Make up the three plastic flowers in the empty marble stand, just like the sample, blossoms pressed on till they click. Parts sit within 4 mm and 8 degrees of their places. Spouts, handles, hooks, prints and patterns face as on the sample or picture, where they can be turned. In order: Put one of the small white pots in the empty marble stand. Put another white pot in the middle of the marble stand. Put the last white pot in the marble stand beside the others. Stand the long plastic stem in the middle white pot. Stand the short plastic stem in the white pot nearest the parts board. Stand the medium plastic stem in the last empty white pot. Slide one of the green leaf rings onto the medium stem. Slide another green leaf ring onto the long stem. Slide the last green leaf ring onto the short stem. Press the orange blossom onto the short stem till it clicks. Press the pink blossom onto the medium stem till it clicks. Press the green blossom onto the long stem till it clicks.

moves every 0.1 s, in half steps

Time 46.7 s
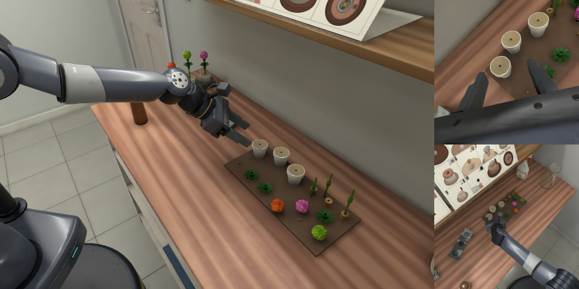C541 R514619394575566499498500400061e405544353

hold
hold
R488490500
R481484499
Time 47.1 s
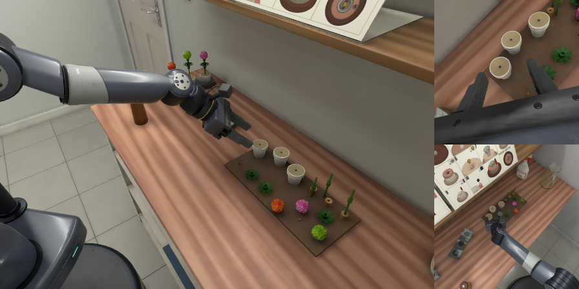C541 R514619394575566499498500400061e405544353

R486486499
hold
R506506499
R515512498
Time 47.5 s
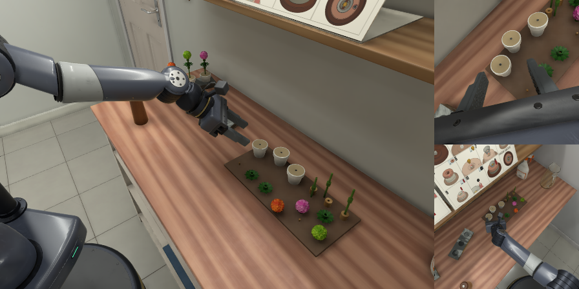C541 R513618394575566499498500400061e404543353

R512510498
R503502498
hold
hold
R490490499
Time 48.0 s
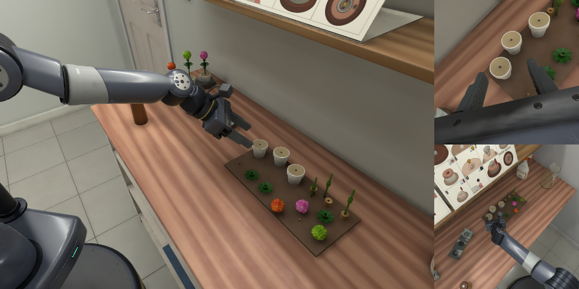C541 R515620394575566499498500400061e406544353

R481484499
R484486500
R496496500
R509506500500502500500
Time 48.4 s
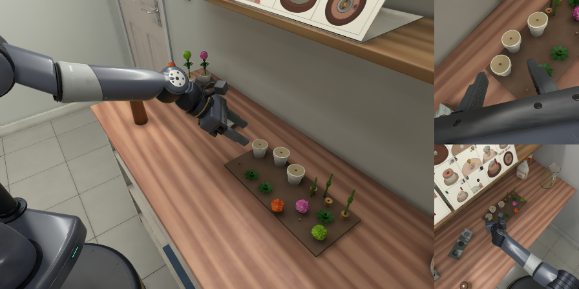C541 R513618394575566499498500400061e403543353

R517512497
R512510498
hold
hold
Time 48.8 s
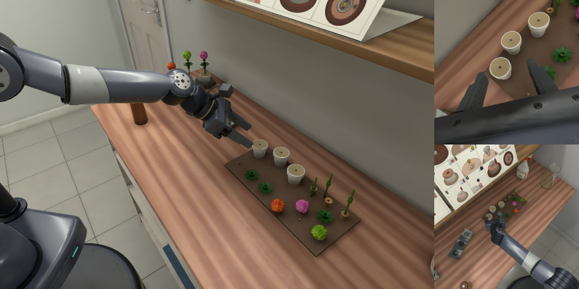C541 R515620394575566498498500400061e406544354

R488490500
R481484499
R485486497
R496496497
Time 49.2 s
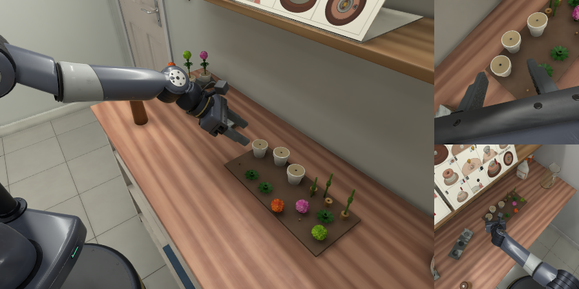C541 R513618394575566498498500400061e403543353

R508506498
R515512498
R511510499
hold
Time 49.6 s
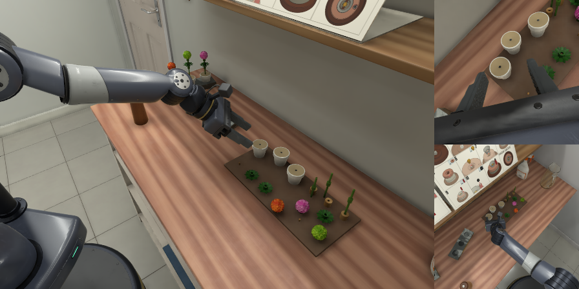C541 R515620394575566498498500400061e406544354

R499498498
hold
R497498499
R490490499
R481484499
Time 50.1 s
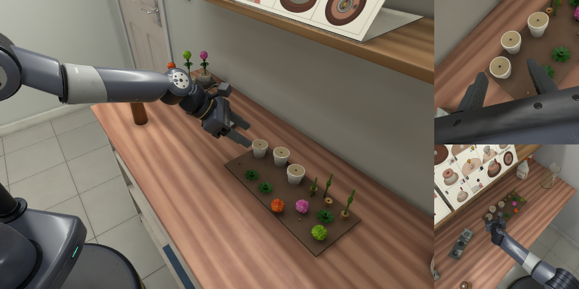C541 R514619394575566498498500400061e405544353

R486486499
hold
R508506498
R515514498
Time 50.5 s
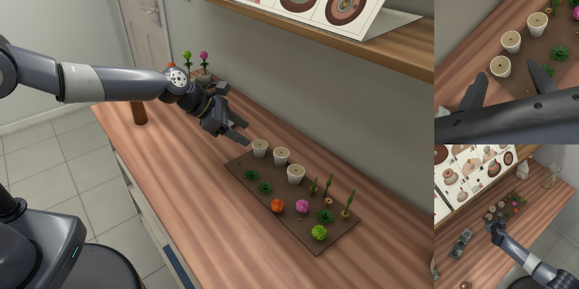C541 R514619394575566498498500400061e404543353

R512510498
R503502498
hold
hold
R488490500
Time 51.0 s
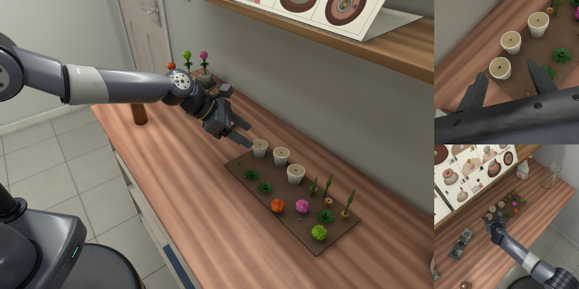C541 R515620394575566498498500400061e406544354

R481482499
R486486499
R496496500500498500500
R509506500
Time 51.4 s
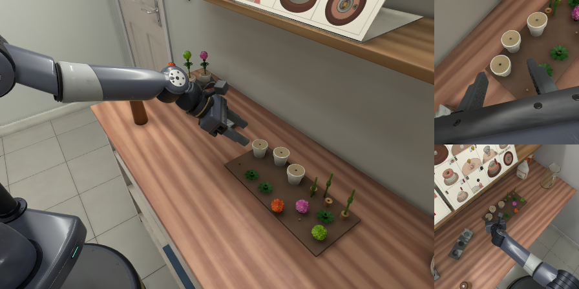C541 R513618394575566499498500400061e403543353

R515512498
R512510498
R503502498
hold
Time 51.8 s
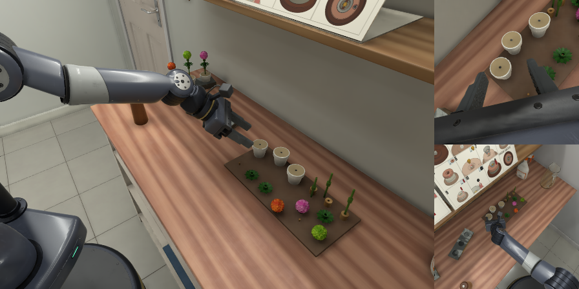C541 R515620394575566499498500400061e406544354

hold
R488490500
R481484499
R485486497
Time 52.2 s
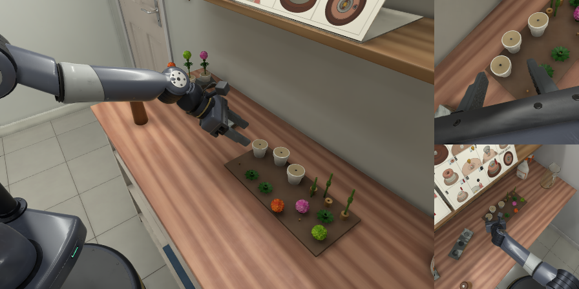C541 R513618394575566499498500400061e404543353

R495496498
R508506498
R515512498
R512510498
